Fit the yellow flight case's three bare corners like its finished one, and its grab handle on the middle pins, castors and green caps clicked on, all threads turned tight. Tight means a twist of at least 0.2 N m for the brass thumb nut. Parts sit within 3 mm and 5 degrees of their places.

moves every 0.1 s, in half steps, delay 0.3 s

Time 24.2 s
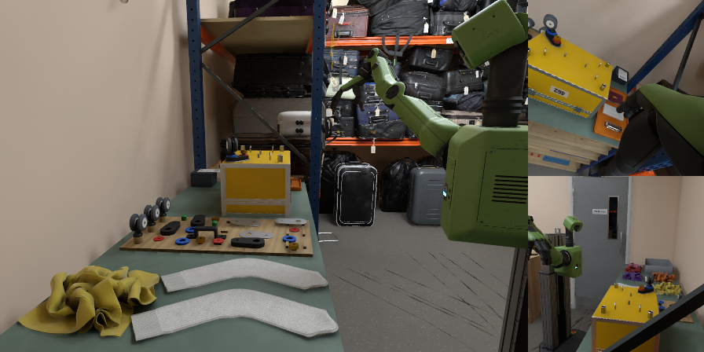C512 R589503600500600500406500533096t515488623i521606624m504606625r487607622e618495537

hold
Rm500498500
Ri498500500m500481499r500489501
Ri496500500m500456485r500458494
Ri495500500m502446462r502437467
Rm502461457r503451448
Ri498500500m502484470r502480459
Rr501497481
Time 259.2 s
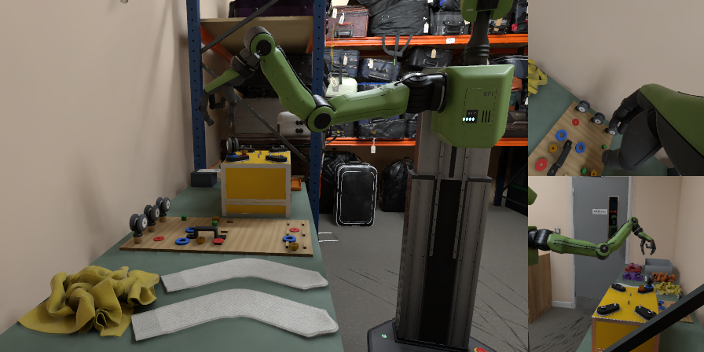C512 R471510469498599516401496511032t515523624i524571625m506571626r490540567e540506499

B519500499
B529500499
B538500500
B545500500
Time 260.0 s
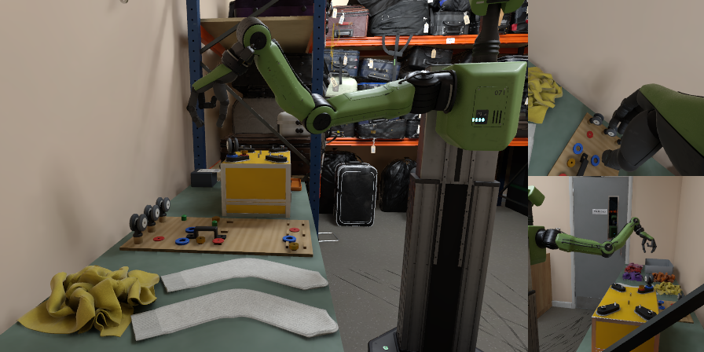C512 R466510449498599516401496510032t515523624i524571625m506571626r490540567e536506482

B568500500
B569500500
B568500500
B566500499
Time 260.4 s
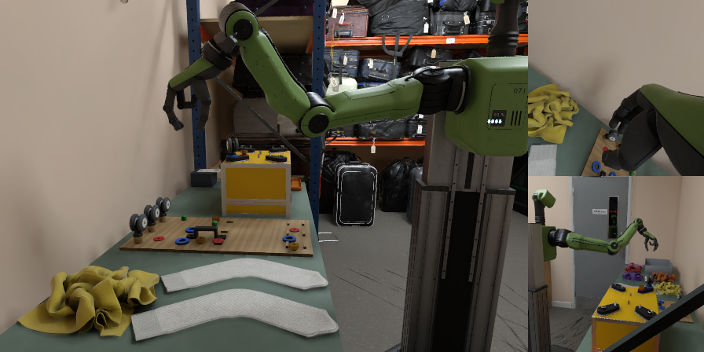C512 R459510422498599516401496510032t515523624i524571625m506571626r490540567e529506457

B562500499
B557500500
B552500500
B545500500
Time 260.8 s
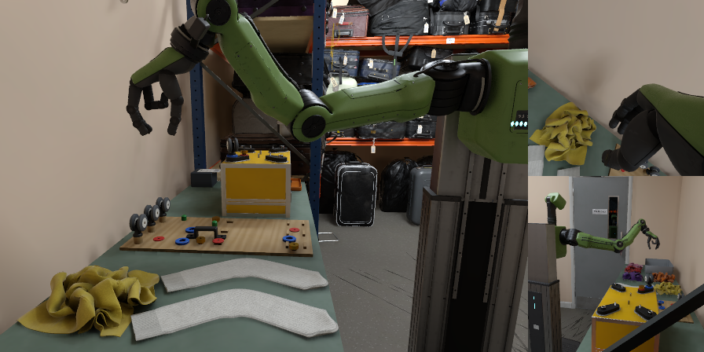C512 R450510391498599517401496510032t515523624i524571625m506571626r490540567e520506421

B537500500
B528500500
B519500500
B509500500
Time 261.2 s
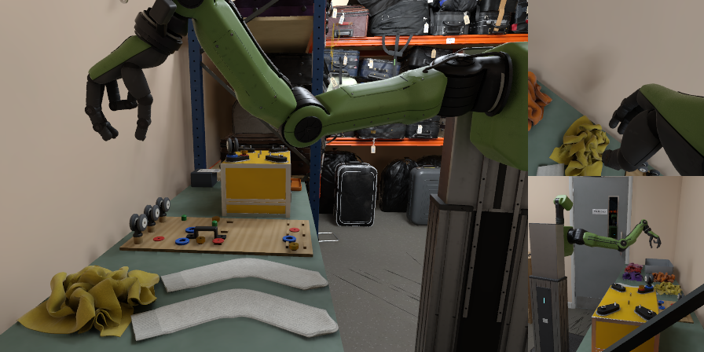C512 R446510373498599517401496510032t515523624i524571625m506571626r490540567e516506406

B502500496
B500500485
B500500471
R497500504 B500500457
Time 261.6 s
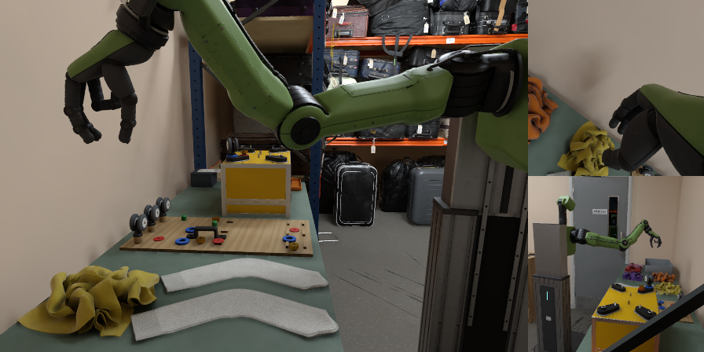C512 R444510366498599517401496510032t515523624i524571625m506571626r490540567e514506397

R497500504 B500500445
B500500436
R501498504 B500500430
B500500427
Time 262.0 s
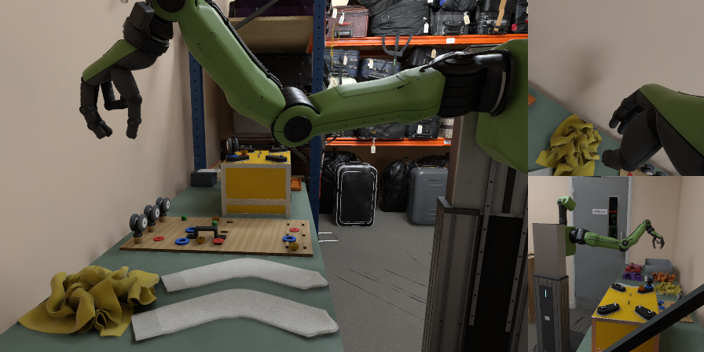C512 R439510386499599517402496520032t515523624i524571625m506571626r490540567e512506407

B500500427
B500500430
B500500435
B500500443
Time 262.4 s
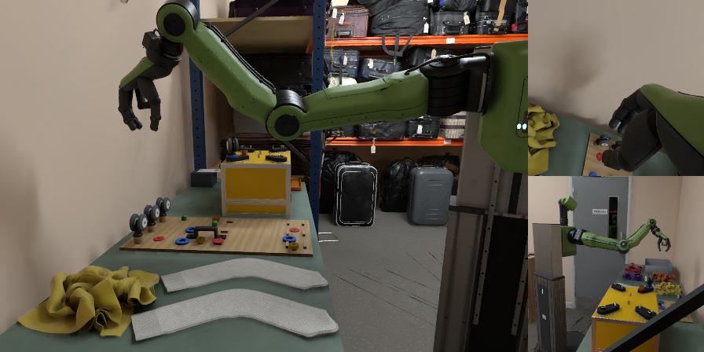C512 R436510436504599517410496543032t515523624i524571625m506571626r490540567e512506441

B500500455
R501500496 B500500468
R501500494 B500500481
hold
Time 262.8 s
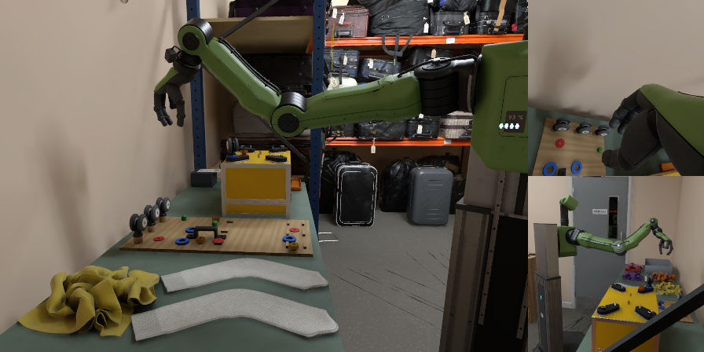C512 R441510469506599516418496557032t515523624i524571625m506571626r490540567e516506459

R501500496
hold
hold
R502500500
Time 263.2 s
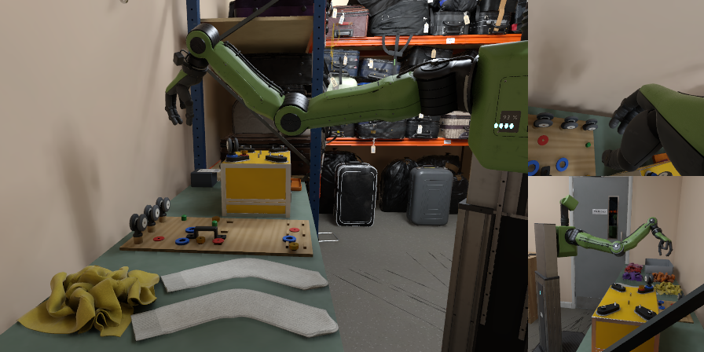C512 R444510478507599515421496561032t515523624i524571625m506571626r490540567e519506468

hold
hold
R500510498498504500500
R499522496496510499500
R499544494494518499500
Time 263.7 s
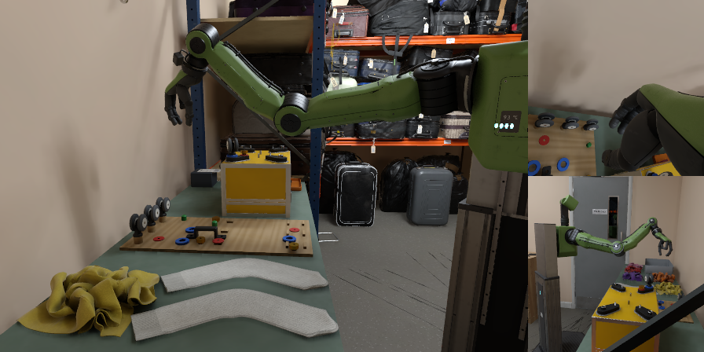C512 R444510478507599515421496561032t515523624i524571625m506571626r490540567e519506467

R499562494492524499500
R499574494490530497500
R501578494490532499500
R507580495492534499500
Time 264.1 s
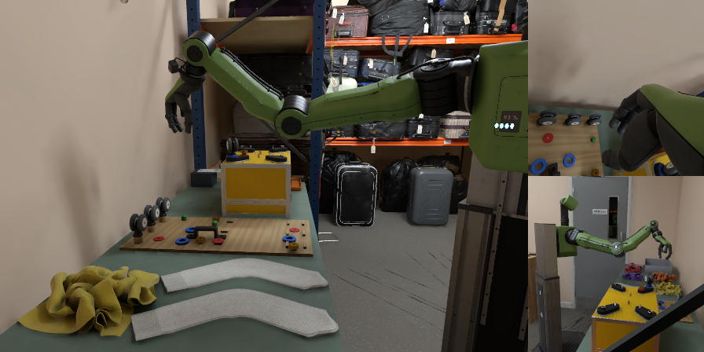C512 R444517477509599511427499569032t515523624i524571625m506571626r490540567e519508467

R510578499494534499500
R512578502496534499500
R514578504498534500500
R518578505500536500500
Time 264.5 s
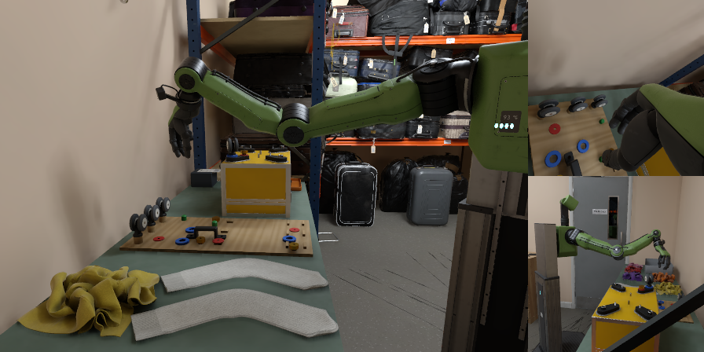C512 R444534475512599502447505584032t515523624i524571625m506571626r490540567e520513465

R521576507500536500500
R525574510502534498500
R527572512504534501500
R529570512506534501500
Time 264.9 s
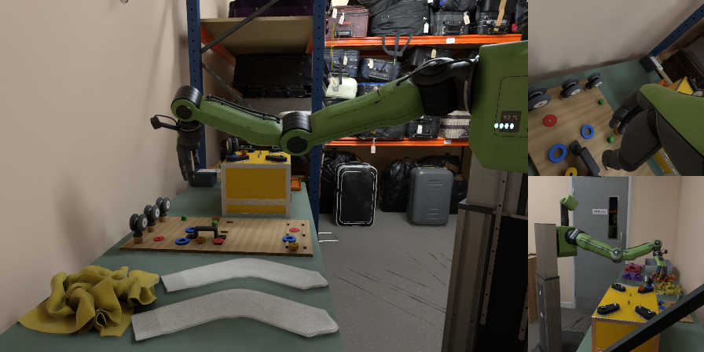C512 R447551476512599498471506596032t515523624i524571625m506571626r490540567e521518463

R528568514506532501500
R525560512506524501500
R517548507504516501500
R512532504502508500500
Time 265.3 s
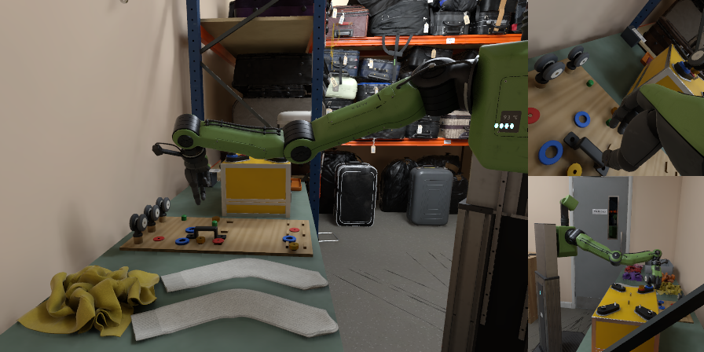C512 R453567479512599498496503600032t515523624i524571625m506571626r490540567e523524462

R504516503
hold
hold
R500500498
